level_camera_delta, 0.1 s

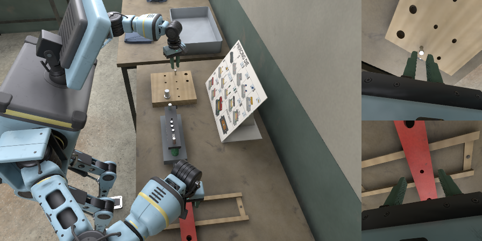R 9 862 373, 0 100 0, -99 0 -11, 66. L -39 838 1152, 0 100 -1, -89 0 -45, 20. Base. Camera 1757, -1 75 67, 100 1 0

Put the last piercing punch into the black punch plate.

R500500500 L500503500500500500500
